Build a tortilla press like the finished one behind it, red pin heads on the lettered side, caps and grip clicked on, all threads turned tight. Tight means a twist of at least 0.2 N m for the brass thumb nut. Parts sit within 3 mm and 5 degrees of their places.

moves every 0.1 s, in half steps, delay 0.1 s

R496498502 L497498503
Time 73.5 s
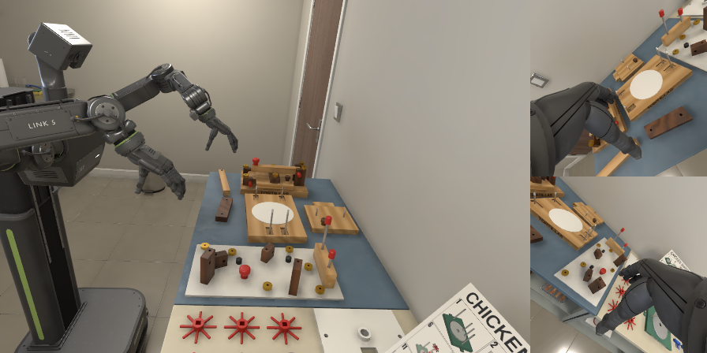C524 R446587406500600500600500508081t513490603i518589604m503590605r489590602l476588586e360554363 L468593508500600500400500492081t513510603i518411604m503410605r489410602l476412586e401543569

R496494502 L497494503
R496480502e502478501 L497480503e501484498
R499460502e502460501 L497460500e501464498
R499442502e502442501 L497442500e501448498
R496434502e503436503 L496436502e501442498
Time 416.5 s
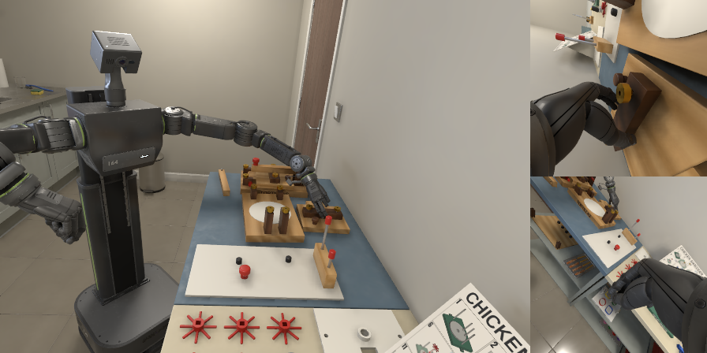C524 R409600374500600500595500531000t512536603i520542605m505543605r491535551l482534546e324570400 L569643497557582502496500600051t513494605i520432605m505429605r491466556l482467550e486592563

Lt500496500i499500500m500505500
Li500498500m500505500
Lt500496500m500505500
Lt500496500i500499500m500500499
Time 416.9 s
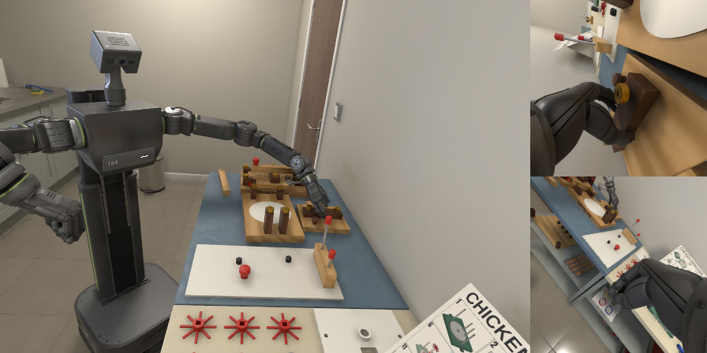C524 R409600374500600500595500531000t512536603i520542605m505543605r491535551l482534546e324570400 L568643497558582502496500600043t512490605i520433605m505435606r491466556l482467550e486592563

Lt500500499m500501499
Lt501486498i499508500m500508498r500500499l500500499
Lt502472493i499515498m500516496r500500497l500500498
Lt504463488i498519496m499521493
Ll501500498
Lt504462486i498519495m499522492r500500498l501500498
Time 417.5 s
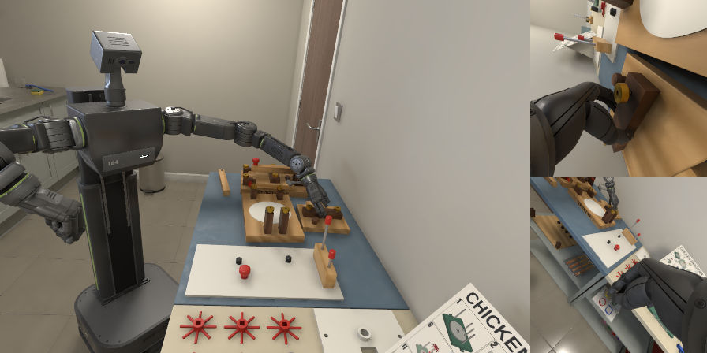C524 R409600374500600500595500531000t512536603i520542605m505543605r491535551l482534546e324570400 L568643497557582502496500600038t513487604i519436605m505436605r492467553l482467548e486592563

Li499519495r500500498
Lr500500498l500500498
hold
L497484500r500500498l500500498
L496462502
L490428500
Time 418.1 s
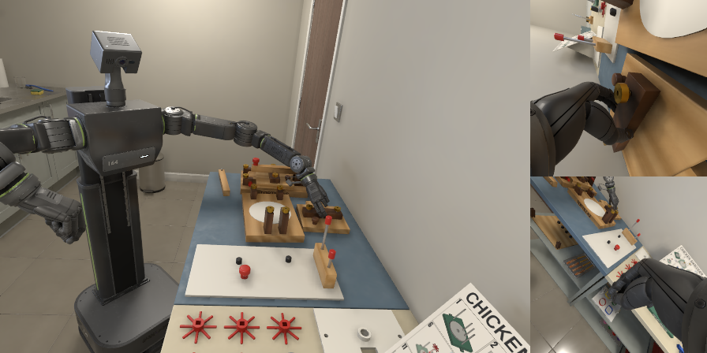C524 R409600374500600500595500531000t512536603i520542605m505543605r491535551l482534546e324570400 L568643497557582502496500600038t513486604i520436605m506436605r492467550l482467545e486592564

L480394499r500499498l500499499e501446524
L466368498500500497500
L451350496t499462486m499520493l500499499
L436354497501498496500
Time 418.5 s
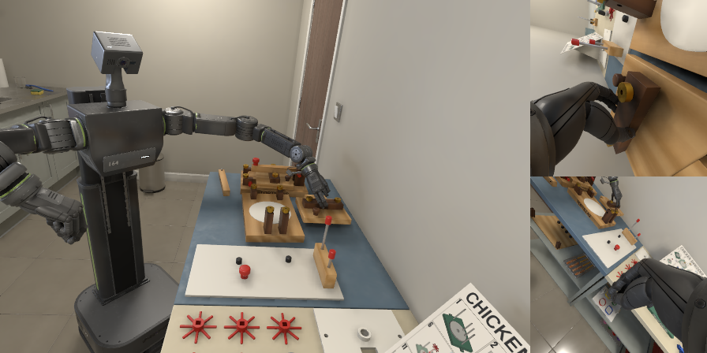C524 R409600374500600500595500531000t512536603i520542605m505543605r491535551l482534546e324570401 L567630497558582502496500600038t516487605i520436605m506437605r492466548l482466544e486585568

L417366494501496496500
L394396491501494493500
L369430486500494490500r500499499l500499499
L354466486500492490500
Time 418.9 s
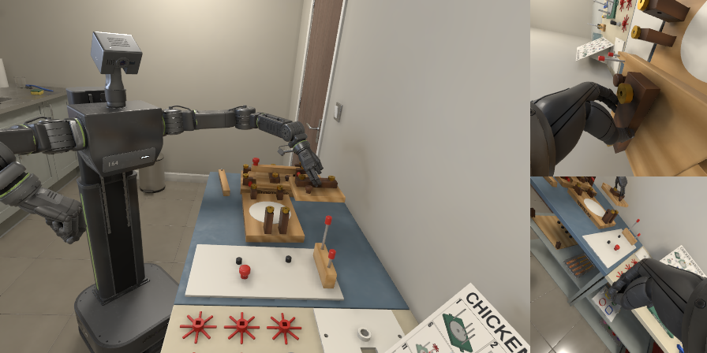C524 R409600374500600500595500531000t512536603i520542605m505543605r491535551l482534546e324570401 L555609496560580503494500600038t514487605i520436605m506437605r492466548l482466543e483577576

L346494486500492490500
L354524486500494490500
L369556486499496492500t500462486m499521492r499499500
L395578489499496494500e497518510
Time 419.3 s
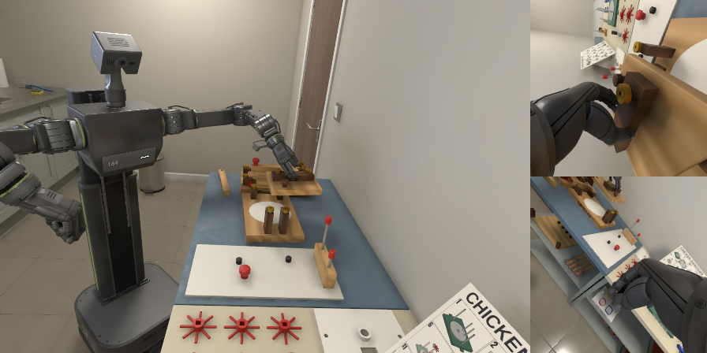C524 R409600374500600500595500532000t512536603i520542605m505543605r491535551l482534546e324570400 L531606494564576506490500599038t514487605i520436605m506437606r492465547l482465542e480577585

L425586493e501518498
L454576496501498498500e504514495
L474558500
L487536500
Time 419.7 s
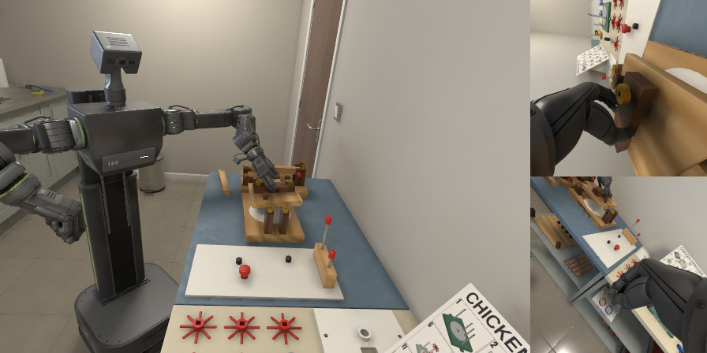C524 R409600374500600500595500532000t512536603i520542605m505543605r491535551l482534546e324570400 L518620493566574508488501599038t514487605i520436605m506437605r491464547l482465542e479580587

hold
Lt499462486
hold
hold
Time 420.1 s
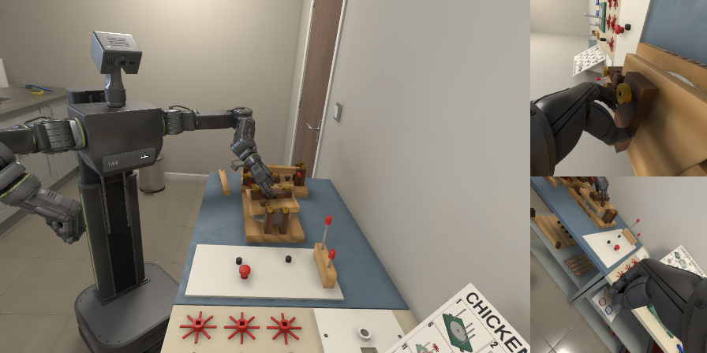C524 R409600374500600500595500531000t512536603i520542605m505543605r491535551l482534546e324570400 L517625493567574508488500599038t514487605i520436605m506437605r491464547l482465542e480581586

hold
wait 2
L497498500503500497500
L496502499505502494500
L496508499
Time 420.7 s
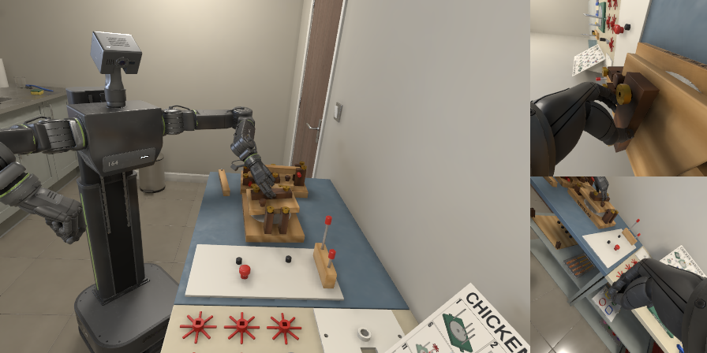C524 R409600374500600500595500531000t512536603i520542605m505543605r491535551l482534546e324570400 L517625493567574508488500599038t513487605i520436605m506437605r491464547l482465542e480581586

L496510499
L494510501501500498500
L492508501
L493508502502500501500
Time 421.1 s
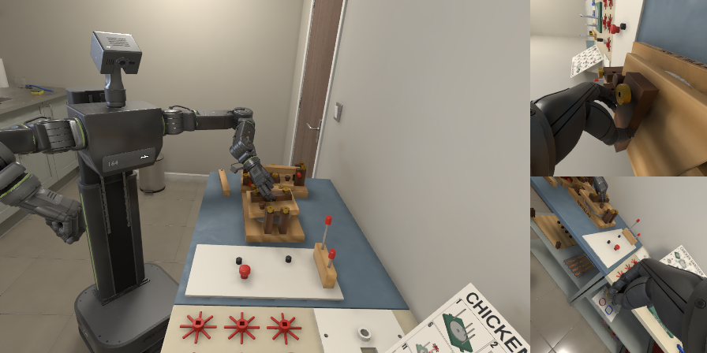C524 R409600374500600500595500531000t512536603i520542605m505543605r491535551l482534546e324570400 L517627492568572509489498599038t513487605i520436605m506437605r491464547l482465542e480582586

L494508501500500503500
L499506502501500506500
L499504502499500504500
hold
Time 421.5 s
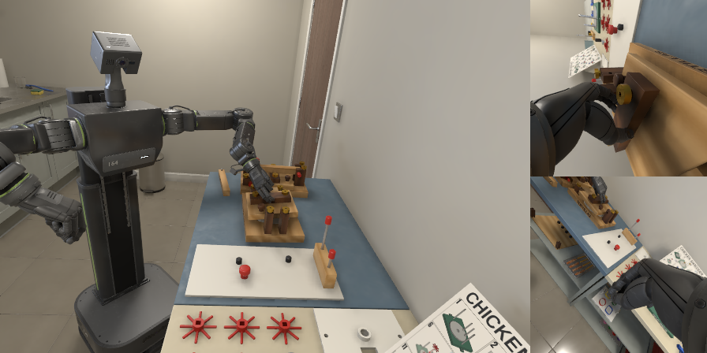C524 R409600374500600500595500531000t512536603i520542605m505543605r491535551l482534546e324570400 L516629492567574509489498599038t513487605i520436605m506437605r491464547l482465542e480583585

hold
hold
hold
L499500502499500504500
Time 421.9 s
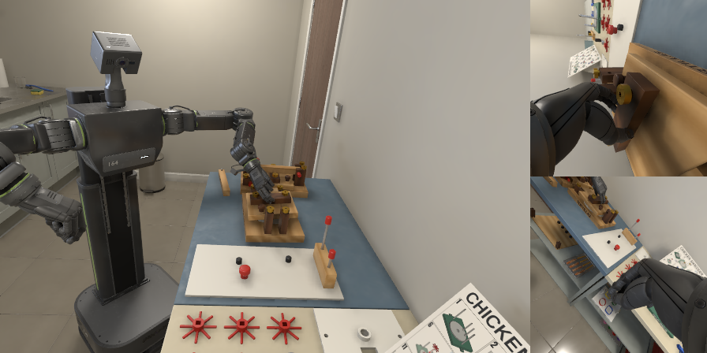C524 R409600374500600500595500531000t512536603i520542605m505543605r491535551l482534546e324570400 L516630493566574509489498599038t513487605i520436605m506437605r491464547l482465542e480583585

L502504501500500510500
L504506501499500514500t499462486
L506508502499500514500
L503508503
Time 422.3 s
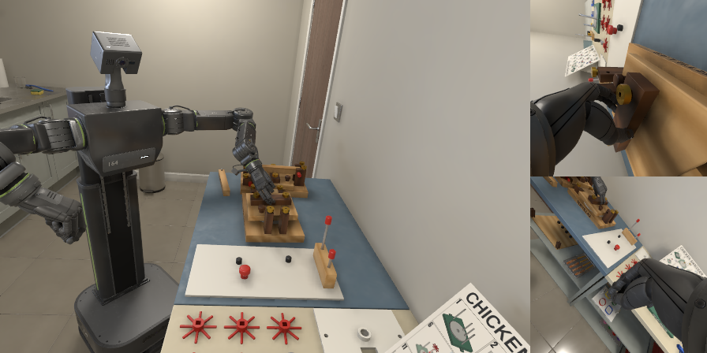C524 R409600374500600500595500531000t512536603i520542605m505543605r491535551l482534546e324570400 L517631492562578509489498599038t512487604i520436605m506436606r491464547l482465542e480583585

L500508503
L499504502499500502500
hold
hold
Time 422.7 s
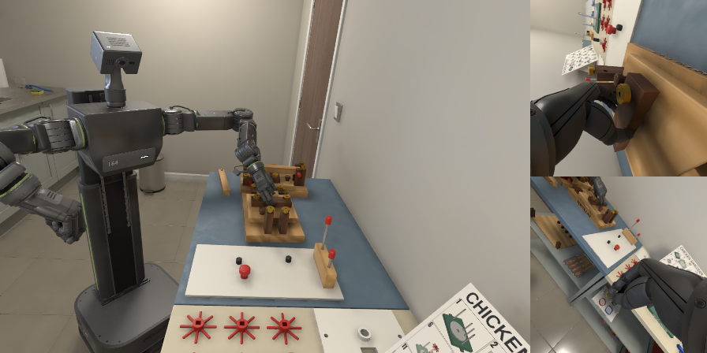C524 R409600374500600500595500531000t512536603i520542605m505543605r491535551l482534546e324570400 L518633493560580508489498599038t512487604i520436605m506436606r491464547l482465542e480583585

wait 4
L496498502499500502500
L496500502497498500500
L496502502
L496500502
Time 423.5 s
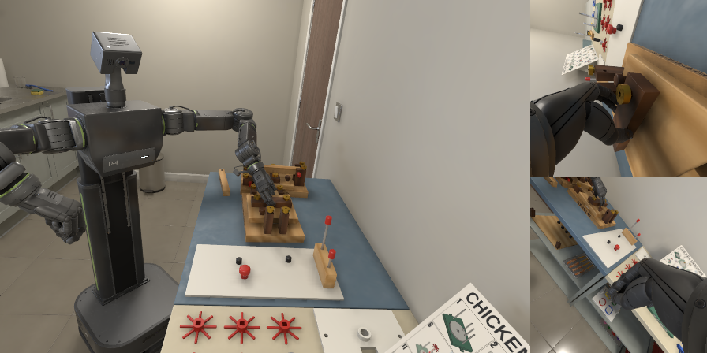C524 R409600374500600500595500531000t512536603i520542605m505543605r491535551l482534546e324570400 L518634493559580508488499599038t511487604i520436605m506436606r491464547l482465542e480583585

L496500502t502462486
L496500502
L496502502
L497502500
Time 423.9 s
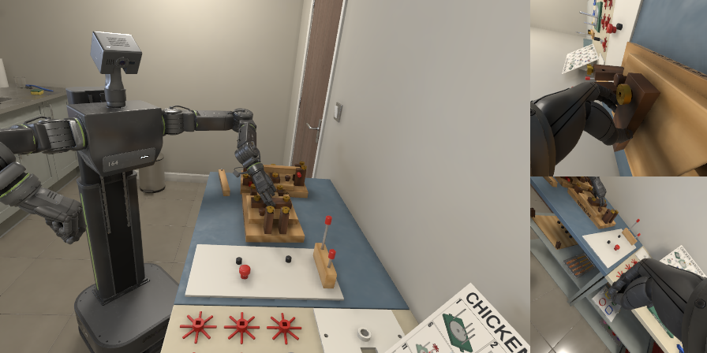C524 R409600374500600500595500531000t512536603i520542605m505543605r491535551l482534546e324570400 L518635493559580508488499599038t511487604i520436605m506436606r491464547l482465542e480584585

L497502500
L497504500
hold
hold
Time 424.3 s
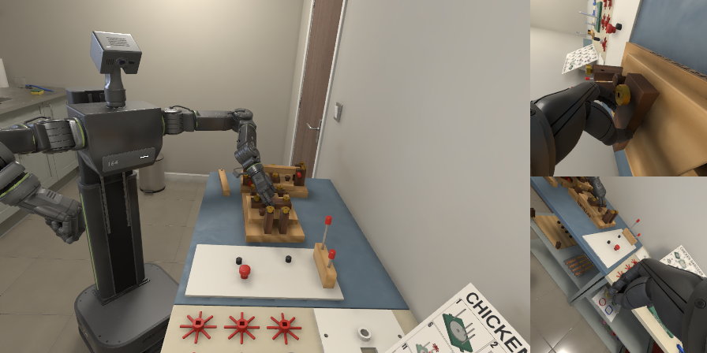C524 R409600374500600500595500531000t512536603i520542605m505543605r491535551l482534546e324570400 L517635493559580508488499599038t511487604i520437605m506436606r491464547l482465542e480584585

Lt504462486
L499500502
L499500502499500502500
hold
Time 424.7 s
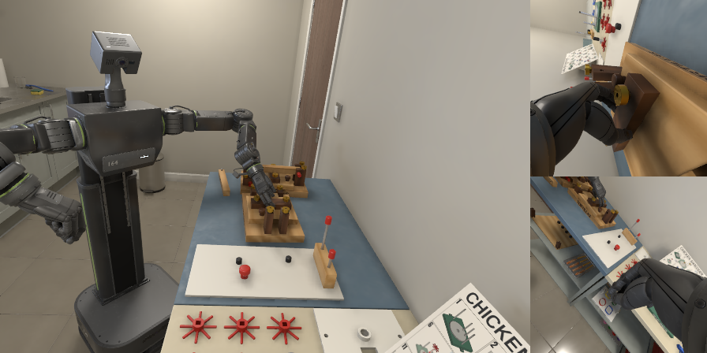C524 R409600374500600500595500531000t512536603i520542605m505543605r491535551l482534546e325570400 L517636493559580508488499599038t511487604i520437605m506436606r491464547l482465542e480584585

hold
hold
L497496500
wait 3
L499500502t503476494i499511498m499514496
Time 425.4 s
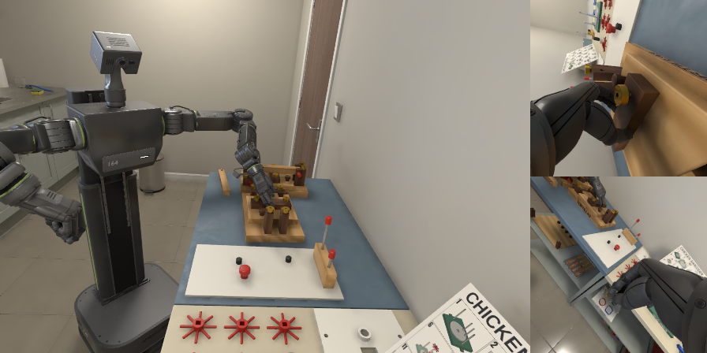C524 R409600374500600500595500531000t512536603i520542605m505543605r491535551l482534546e324570400 L518636493559581508487500599038t511487604i520437605m506436606r491464547l482465542e480584585

L499502502t500496500i500502500m500503500
Lt500501500i500499500m500499500
L499498502t499501500i500498500m500498500
L499484502t500501500i500498500m500498500
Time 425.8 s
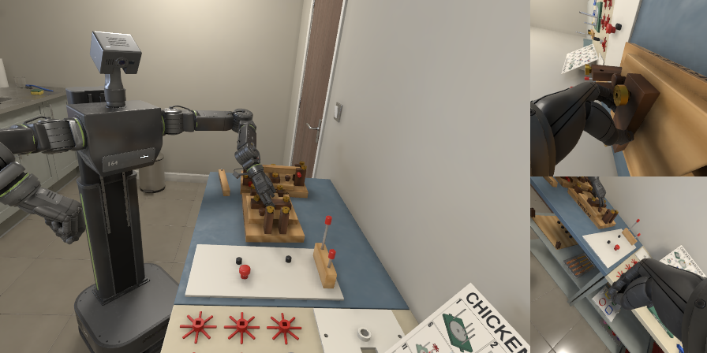C524 R409600374500600500595500531000t512536603i520542605m505543605r491535551l482534546e324570400 L517636493559581507488500599042t511490605i520435605m505435606r491464547l482465542e480584585

L499462502t500501500i500497500m500498500
L499436502t500506499i500493500m500494499r500500501l500501502
L499420502t501508499i500490500m500490499r500501503l500501503
L499416502t501506500i500493500m500493500r501503504l501502505
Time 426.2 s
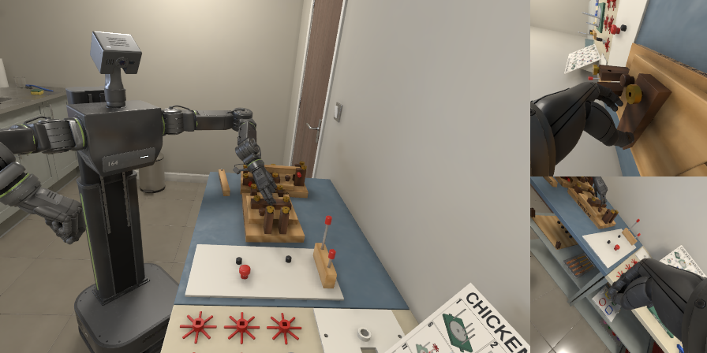C524 R409600374500600500595500531000t512536603i520542605m505543605r491535551l482534546e324570400 L518630493559581507488500599050t511493604i520430605m505430605r491464548l481465543e480583586

L499424502t501502500i500498500r500501505l500501502
L499442502l501502503
L499460502r500499503
Lr500500502l501501502
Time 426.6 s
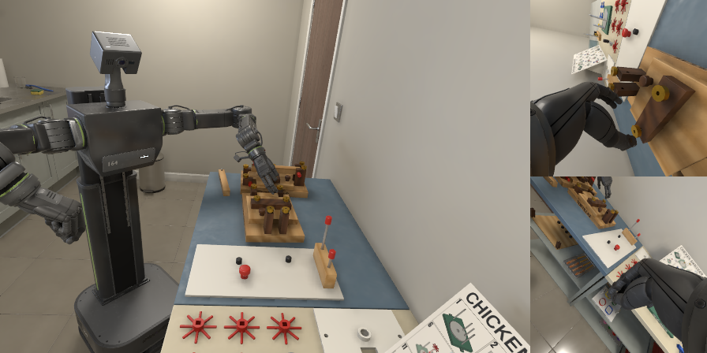C524 R409600374500600500595500531000t512536603i520542605m505543605r491535551l482534546e324570400 L518618493559581507488500599059t512497604i520425605m505425606r491466553l482467548e479580587

Lr500500502
L499496502l500500501
hold
Ll500499501
hold
B500501503
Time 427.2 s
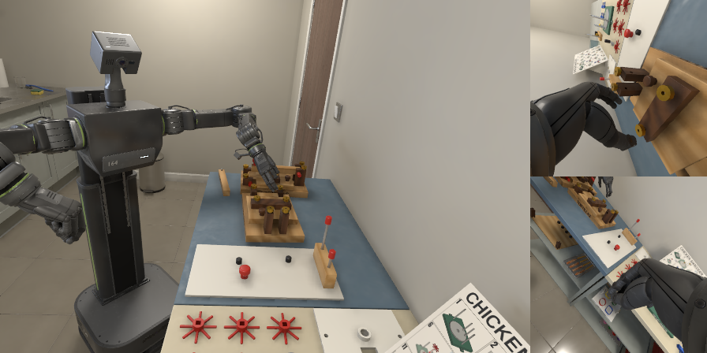C524 R409600374500600500595500531000t512536603i520542605m505543605r491535551l482534546e325570400 L518616493559581508488500599059t512497604i520426605m505425606r491466555l482467550e479579587

B499503513
B499506528
B498509544
B498512556
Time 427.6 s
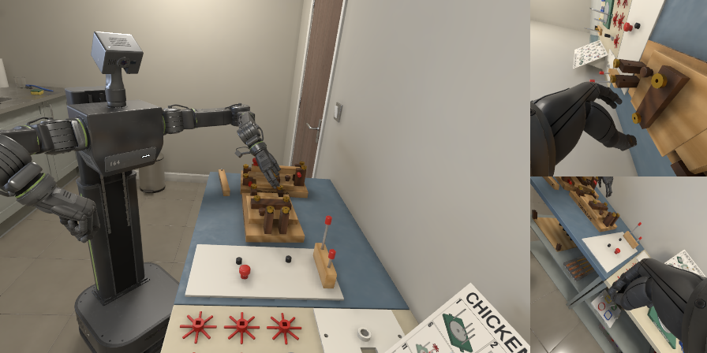C524 R417600378500600500593500536000t512536603i520542605m505543605r491535551l482534546e330570400 L519616502558580511482500598059t512497604i520426605m505425606r491466555l482467550e478579592

B497514566
B497515572
B496516576
B496516576
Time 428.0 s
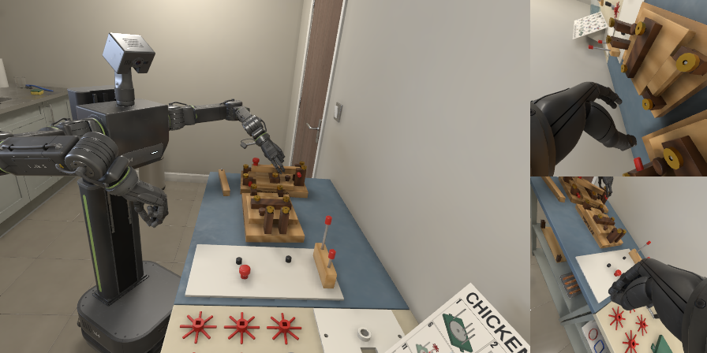C524 R448600397500600500584500554000t512536603i520542605m505543605r491535551l482534546e356570401 L524616538555581522464500593059t512497604i520426605m505425606r491466555l482467550e466579617

B496515573
B497514566
B497512557
B498509545
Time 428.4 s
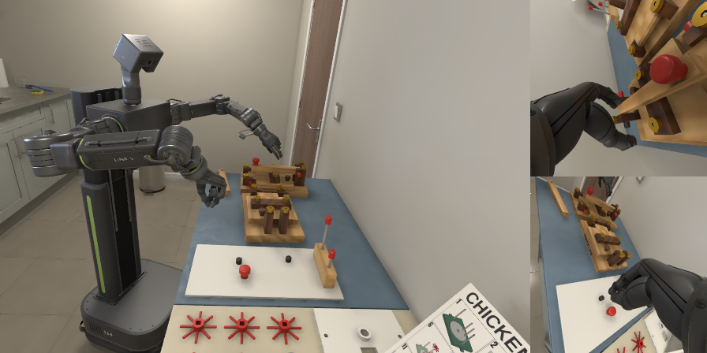C524 R475600423500600500572500570000t512536603i520542605m505543605r491535551l482534546e385570409 L521616577550581532446500584059t512497604i520426605m505425606r491466555l482467550e448579642

B499506531
B500503516
hold
hold
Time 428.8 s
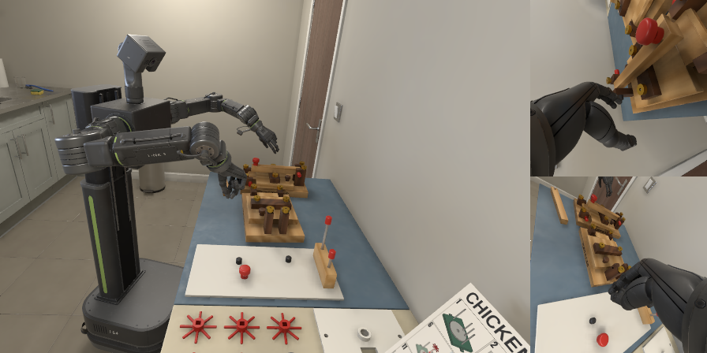C524 R484600434500600500566500575000t512536603i520542605m505543605r491535551l482534546e398570414 L518616592547581536439500579059t512497604i520426605m505425606r491466555l482467550e437579653

hold
hold
hold
hold
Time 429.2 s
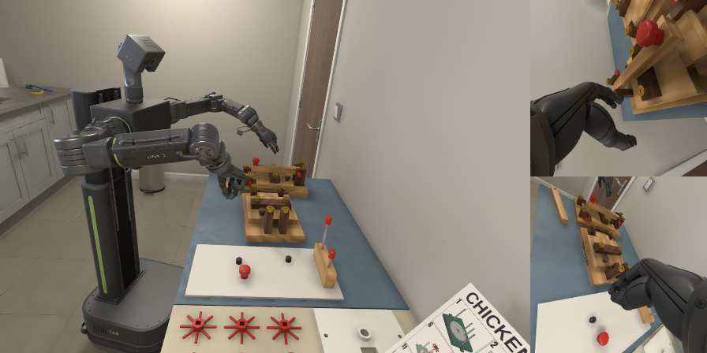C524 R484600433500600500566500575000t512536603i520542605m505543605r491535551l482534546e397570414 L518616591547581536439500579059t512497604i520426605m505425606r491466555l482467550e438579653

hold
R506500499506506499500
R516500500513512497500t500498500i500502501m501502501l501500501
R531500497525522495500t500487501i501512501m501511501r500500502l500500501
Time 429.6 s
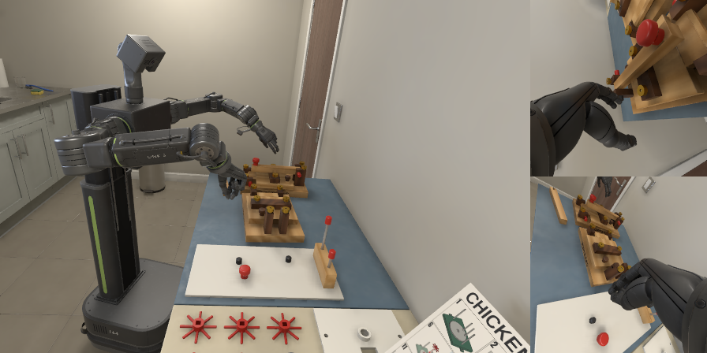C524 R484600434500600501567499574000t512536603i520542605m505543605r491535551l482534546e398570414 L518616591547581536439500579059t512497604i520426605m505425606r491466555l482467550e438579653

R545498495535530492500t500478501i501520501m501520501l500500501
R559500494545538493500t500479500i500520500m500519500l500500501
R568502493552544491500t500487500i499513499r500500502l500500501
R572504494554548490500t500495500l500500501
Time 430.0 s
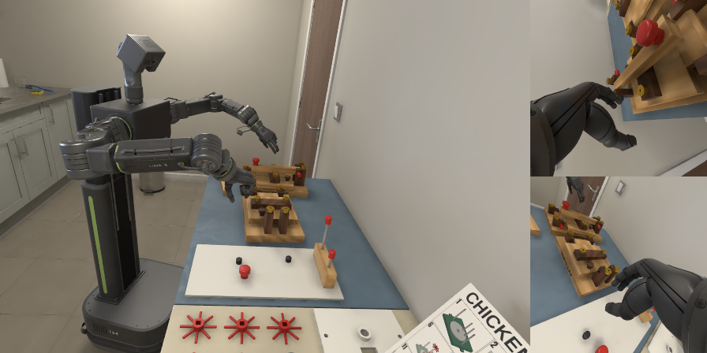C524 R492600433506598521578483560034t512516604i521562606m506562606r491535553l482534547e400572414 L518616591547581536439500579059t512497604i520426605m505425606r491466555l482467550e438579653

R572504494556550489500l500500501
R572504494556552489500
R572504494556552489500t500501500r500499501
R571504496559552488500l501500501e516550505 Le503500500
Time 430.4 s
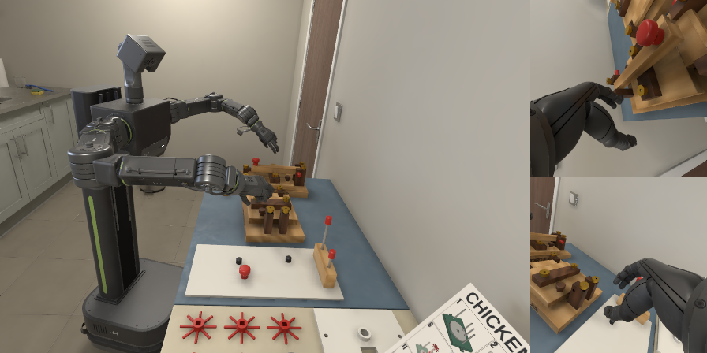C524 R505601433520586546589464528039t512513604i520565605m505565605r491535554l481534549e403577415 L518616591547581536439500579059t512497604i520426605m505425606r491466555l482467550e438579653

R572506497557552487500e519562508
R572506497557552487500e520568511
R571506499556550489500l500499501e524562515
R571506499559550488500e526556519
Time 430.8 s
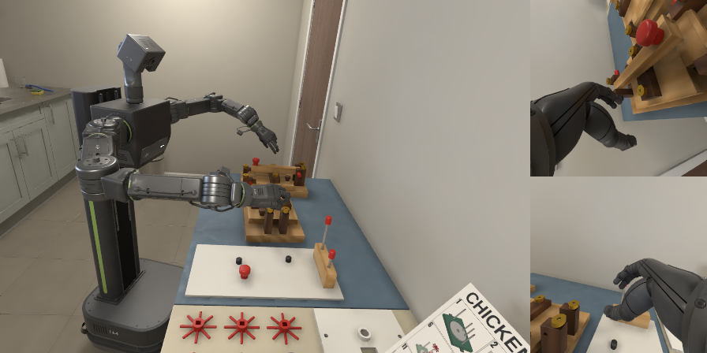C524 R518601432541567562589456488039t512514604i520565605m505565605r491534555l482534549e405586416 L518616591547581536439500579059t512497604i520426605m505425606r491466555l482467550e438580653

R571506501559550488500e532552524
R571506501559552488500e535540526
R573506503557552490500
R571506504556552489500
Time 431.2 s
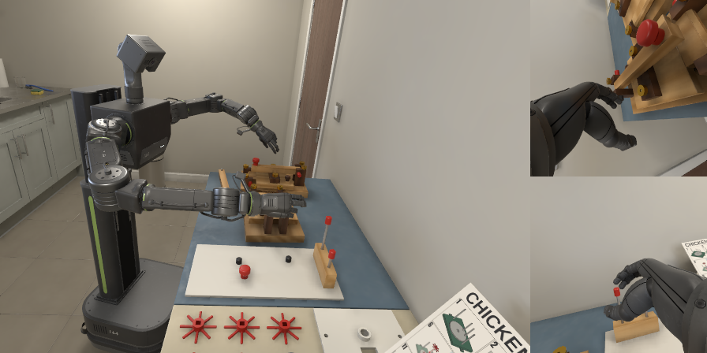C524 R531602432563542565578461451039t512514604i520565605m505565605r491534555l482533550e410594419 L518616591547581536439500579059t512497604i520426605m505425606r491466555l482467550e437580653

R573504505556552489500
R570504506556550489500e569494549
R567504506553548489500
R562502507549544491500
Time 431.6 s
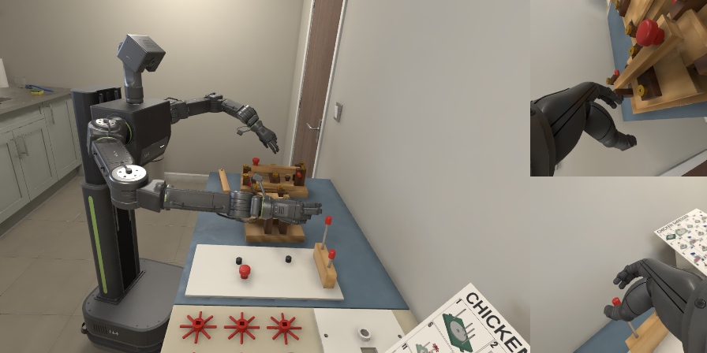C524 R544602432582518554557477421039t512514604i520565605m505565605r491534555l482533550e419595424 L518616591547581536439500579059t512497604i520426605m505425606r491466555l482467550e437580653

R553504507543540491500
R543510507533532494500
R532520505527526496500
R520526504515516497500
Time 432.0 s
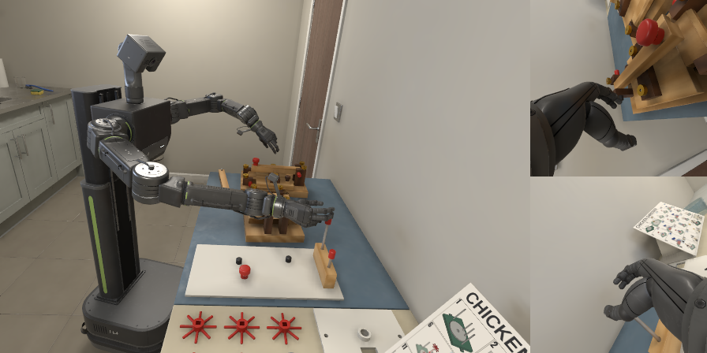C524 R553603432592503538539495408039t512514604i520565605m505565605r491534555l482533550e429596433 L518616591547581536439500579059t512497604i520426605m505425606r491466555l482467550e437580653

R509526502510508498500
R502518501
hold
R497502500
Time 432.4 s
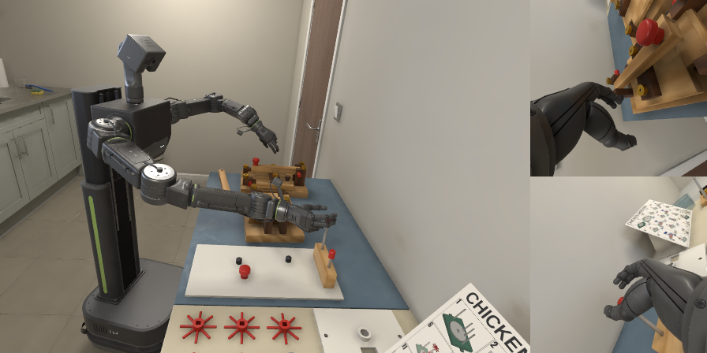C524 R555607432594500534534500406039t512514604i520565605m505565605r491534555l482533550e432599438 L518616591547581536439500579059t512497604i520426605m505425606r491466555l482467550e437580653

hold
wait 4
R495496496
hold
hold
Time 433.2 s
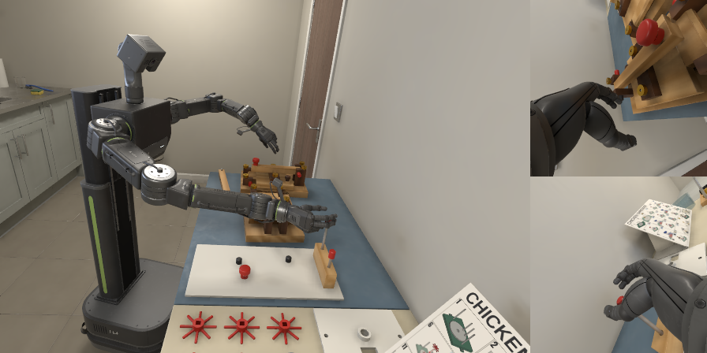C524 R555607432594500534534500406039t512514604i520565605m505565605r491534555l482533550e433599439 L518616591547581536439500579059t512497604i520426605m505425606r491466555l482467550e437580653

hold
hold
R497512503t500505500i500495500m500495500
R498526506
R499534507i500495500m500495500
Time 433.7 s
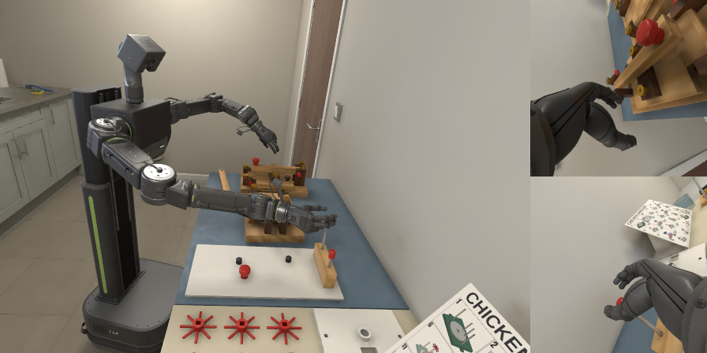C524 R555608432594500534534500406037t512515604i520564605m505564605r491534555l482533550e433599439 L518616591547581536439500579059t512497604i520426605m505425606r491466555l482467550e437580653

R497530503498502499500t500503500i500495500m500495500
R499518502t500503500i500495500m500495500
Rt500503500i500494500m500495500
R497500500t500503500i500494500m500495500
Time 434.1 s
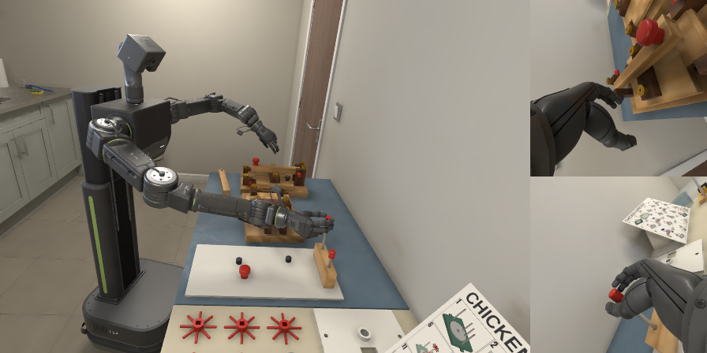C524 R555613433594500533533500406025t513519604i520557605m505557605r491534555l482533550e433603441 L518616591547581536439500579059t512497604i520426605m505425606r491466555l482467550e437580653

Rt500504500i500494500m500495500
Ri500494500m500495500
R496498499t500504501i500494500m500495500
Rt500499500i500499499
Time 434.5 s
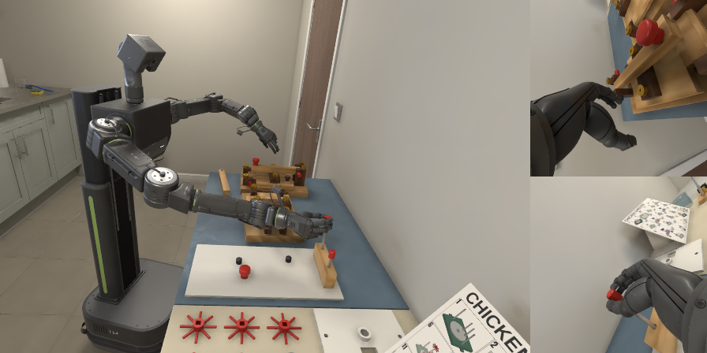C524 R556613433594500533533499406016t513522604i520550606m505551606r491534555l482533550e433603441 L518616591547581536439500579059t512497604i520426605m505425606r491466555l482467550e437580653

Rt501508498i499496498m500497498
Rt501516495i498493497m499495497r500500498l501500498
Rt502522493i498491497m499492496
Ri498490497m499492496r500500497
